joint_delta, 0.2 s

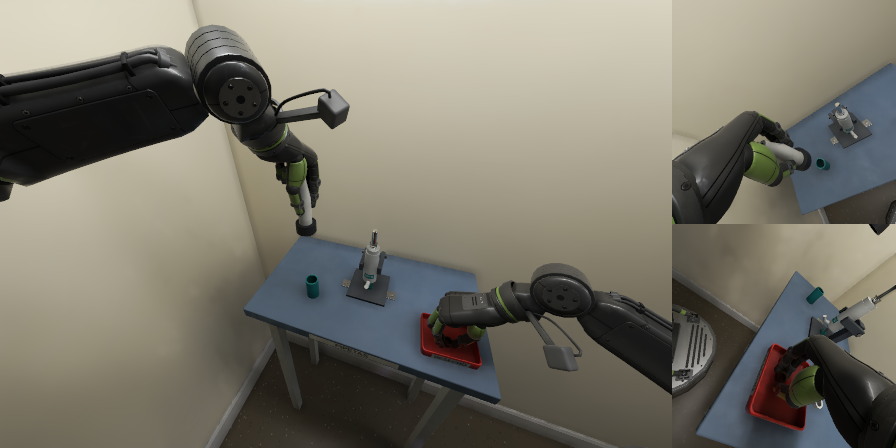R joints -38 67 40 134 93 -69 -28, 293 -306 20, 0 0 -100, 58 82 0, 10, tips 15 34 124, 24 59 125, 6 58 125, -10 43 56, -22 42 51. L joints 120 18 -86 91 92 -76 48, 468 -47 285, 0 0 -100, -86 51 0, 16, tips 15 -30 124, 24 -61 126, 6 -61 125, -10 -43 56, -22 -42 50. Torso joints 300. Base. Camera 107 -22 486, 80 -19 -57, -23 -97 0

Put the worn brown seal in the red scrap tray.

R501501499499499502500490t501516495i498491497m500492496r500500500l500500500 L500500500500500500500485t504474491i496516494m499512495r500500500l500500500 B500500500
